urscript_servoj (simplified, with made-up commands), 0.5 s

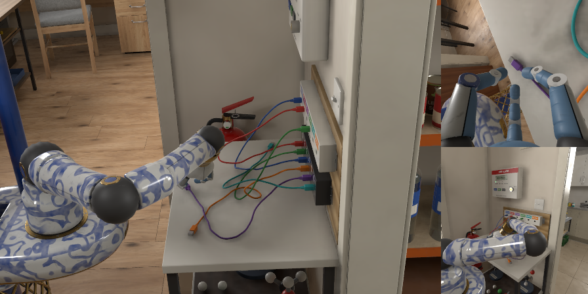R joints 53 82 90 116 133 -65 -64, 397 168 915, -29 58 -76, 34 -68 -65, 27, tips 0 -21 146, 18 11 147, -18 11 147. Torso joints 514. Base. Camera 553 -1216 1763, -4 88 -48, 100 1 -6
servoj([0.9311, 1.4244, 1.5688, 2.0216, 2.3246, -1.1362, -1.1118])
rq_move(207)
set_thumb([0.000, -0.021, 0.146])
set_index([0.018, 0.011, 0.147])
set_middle([-0.018, 0.011, 0.147])
set_torso([0.514])
set_base([0.000, 0.000, 0.0000])

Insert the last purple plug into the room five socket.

servoj([0.9185, 1.4322, 1.5454, 2.0333, 2.3042, -1.1073, -1.1001])
set_thumb([0.000, -0.022, 0.147])
set_middle([-0.019, 0.012, 0.147])
